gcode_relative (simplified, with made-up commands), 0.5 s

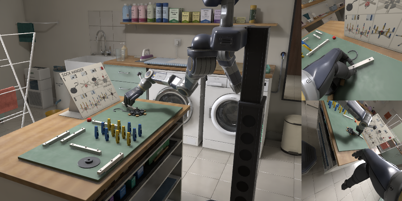R 270 -402 172, 0 0 -100, 71 71 0, 96, tips 15 -12 123, 21 106 124, 4 106 125, -13 107 122, -28 104 102. L 623 -87 42, 32 -18 -93, -54 -84 -2, 2, tips 16 -35 124, 16 -60 125, 7 -45 63, -10 -42 56, -22 -42 51. Base. Camera -249 1390 603, 42 -86 -30, -90 -43 -1

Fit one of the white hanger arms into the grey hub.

T2 G91 G1 X-0.3 Y0.6 Z-6.4 A-0.1 B-0.1 C3.0 S0.0
